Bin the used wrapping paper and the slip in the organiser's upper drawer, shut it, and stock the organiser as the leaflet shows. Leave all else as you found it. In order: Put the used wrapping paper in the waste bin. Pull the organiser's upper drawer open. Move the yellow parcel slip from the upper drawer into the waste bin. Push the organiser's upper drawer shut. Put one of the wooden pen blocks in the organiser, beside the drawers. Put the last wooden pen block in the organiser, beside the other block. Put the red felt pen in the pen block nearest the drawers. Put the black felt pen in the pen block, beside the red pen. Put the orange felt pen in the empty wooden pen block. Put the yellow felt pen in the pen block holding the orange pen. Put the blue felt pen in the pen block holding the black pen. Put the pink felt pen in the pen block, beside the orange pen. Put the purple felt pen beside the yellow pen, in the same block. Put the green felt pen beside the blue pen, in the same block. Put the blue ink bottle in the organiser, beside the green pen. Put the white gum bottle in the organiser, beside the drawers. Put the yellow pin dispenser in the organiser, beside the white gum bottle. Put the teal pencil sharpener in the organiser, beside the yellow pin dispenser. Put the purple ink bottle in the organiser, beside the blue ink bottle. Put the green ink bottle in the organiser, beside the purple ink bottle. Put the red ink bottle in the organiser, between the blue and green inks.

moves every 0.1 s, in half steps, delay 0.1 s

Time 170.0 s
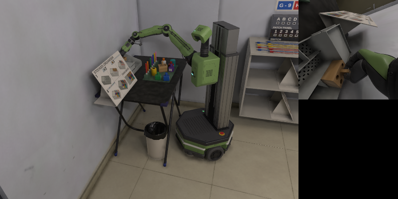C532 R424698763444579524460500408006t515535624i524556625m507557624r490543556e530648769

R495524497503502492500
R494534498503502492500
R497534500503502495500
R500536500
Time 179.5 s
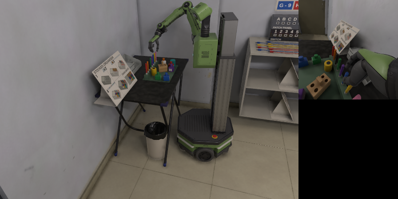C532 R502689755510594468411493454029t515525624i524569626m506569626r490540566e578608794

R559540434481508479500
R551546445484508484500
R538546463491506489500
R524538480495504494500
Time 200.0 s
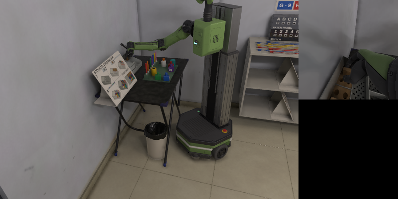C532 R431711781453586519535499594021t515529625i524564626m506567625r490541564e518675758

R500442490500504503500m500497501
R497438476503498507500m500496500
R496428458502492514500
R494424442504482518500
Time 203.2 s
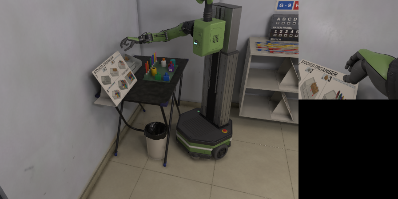C532 R440658697434562458429431509020t515529625i523564626m506564625r490541566e528662777

R532492459520468514500
R533492460517468514500
R534494463517468514500
R534496465518468516500
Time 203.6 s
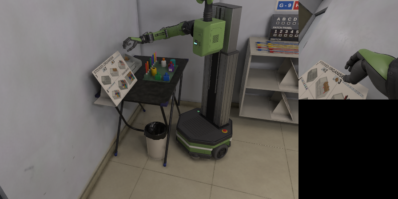C532 R447656688438562452437424483020t515529625i523564626m506564625r490541566e528657779

R536494467518468516500
R535496468517468514500
R535496471516468516500
R536498474517470517500
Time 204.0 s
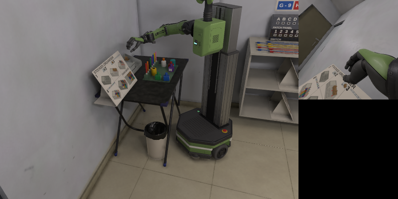C532 R454655681442562447453421460020t515529625i523564626m506564625r490541566e528650781

R536498477517470517500
R535498478516468516500
R534498483516468516500
R535500485516468516500
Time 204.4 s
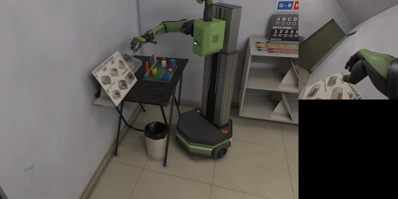C532 R462655675447562442473423442020t515529625i523564626m506564625r490541566e527644783

R534500487516468516500
R533500491516468516500
R531500495516468516500
R528498498516468516500
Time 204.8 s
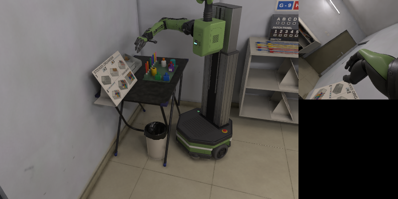C532 R469655673454563438497429430020t515529625i523564626m506564625r490541566e526635783

R528498502516468516500
R525496506517468514500
R523494509517468514500
R520492514517468514500
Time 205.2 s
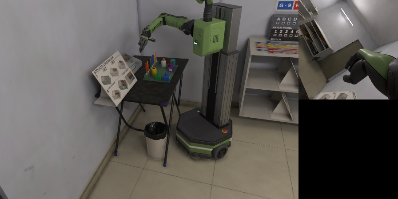C532 R475655673461565435522438425020t515529625i523564626m506564625r490541566e524625783

R517490517517468514500
R514486522518468516500
R511482525520468514500
R508476527520470514500
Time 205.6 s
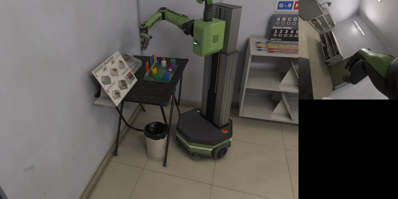C532 R479653676469570435546452426020t515529625i523564626m506564625r490541566e523612780

R505470531521470512500
R500462534522470513500
R496452537524472515500
R495444538525474513500
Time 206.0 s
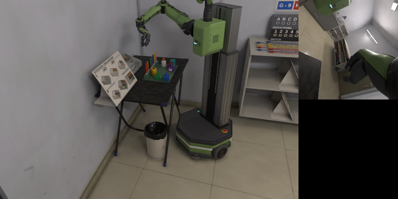C532 R480647683476577440566468432020t515529625i523564626m506564625r490541566e523597774

R495438538524476512500
R494440533522480511500
R495450524519486508500
R498466513512492504500
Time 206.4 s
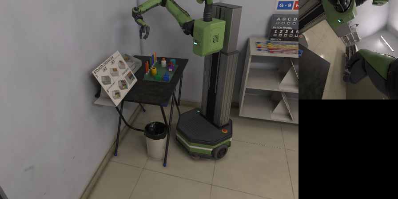C532 R479635691478584450579485441020t515529625i523564626m506564625r490541566e526582766

R499484504
R499496502502500501500
hold
R500502500500500500500
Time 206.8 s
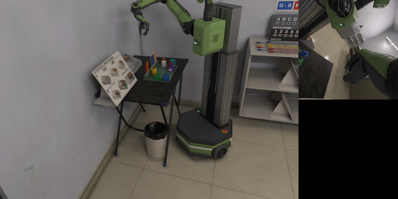C532 R479630693478586454582490443020t515529625i523564626m506564625r490541566e527577763

hold
hold
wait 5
B500500495
B500500481
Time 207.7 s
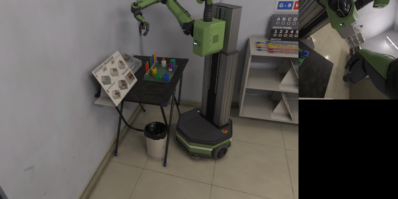C532 R479630693478586454582491443020t515529625i523564626m506564625r490541566e527578763

B500500465
B500500457
B500500464
B500500481
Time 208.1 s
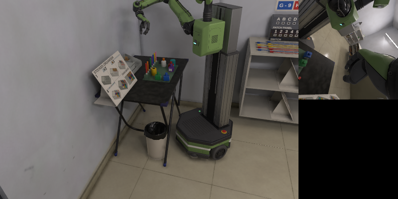C532 R480630704474586456577491437020t515529625i523564626m506564625r490541566e534577770

hold
hold
hold
hold
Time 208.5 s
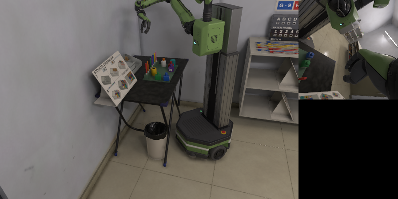C532 R481630708473586457574491434020t515529625i523564626m506564625r490541566e537578772

hold
hold
hold
R500504500
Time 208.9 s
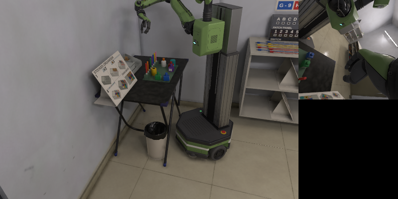C532 R481630708473586457575491434020t515529625i523564626m506564625r490541566e537578772

R500512500e500512500
R500524500e502526501
R500534500e502536501
R500540500e500540500
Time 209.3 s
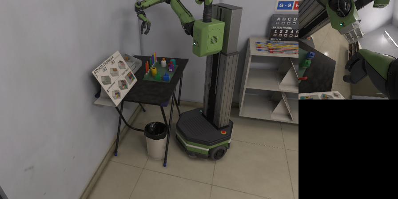C532 R481633708473586457575490434020t515529625i523564626m506564625r490541566e537580772

R500548500e497544500
R501554498e496548499
R500552500e497548500
R502548501e499546502
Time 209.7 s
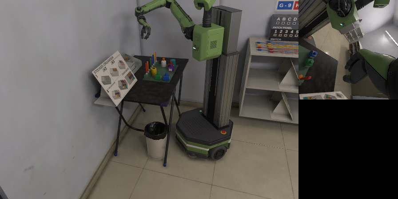C532 R481643708473586457575490434020t515529625i523564626m506564625r490541566e536589772

R502546501e500546500
R503548500e500546500
R502548501e500546500
R502546501e500546500
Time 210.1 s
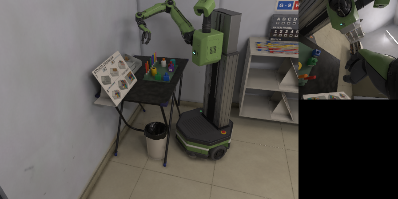C532 R481653708473586457575490434020t515529625i523564626m506564625r490541566e536599772

R500546500e500546500
R502546501e500546500
R502546501e500546500
R500548500e500546500
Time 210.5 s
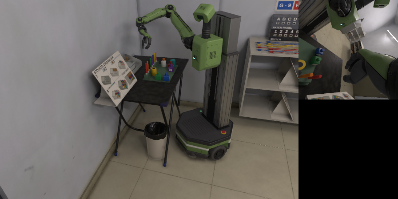C532 R481663708473586457575490434020t515529625i523564626m506564625r490541566e536609772

R500548500e500546500
R502548501e500546500
R502546501e500546500
R502548501e500546500
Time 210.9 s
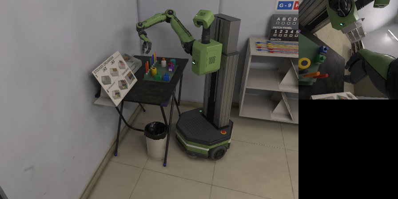C532 R481673708473586457575490434020t515529625i523564626m506564625r490541566e536619772

R502546501e500546500
R502546501e500546500
R500544500e502544501
R500538500e503542500
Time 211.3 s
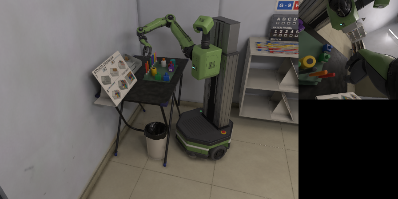C532 R481683708473586457575490434020t515529625i523564626m506564625r490541566e536629772

R502530501e504536501
R503520500e503524500
R501510498
hold
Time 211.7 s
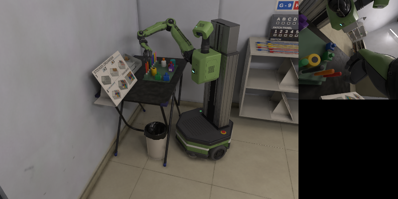C532 R481690708473586457575490434020t515529625i523564626m506564625r490541566e537637772

hold
hold
R498514499500498500500t500498500i500502500m500502500
R497528498500496500500t500495500i500505500m500505500
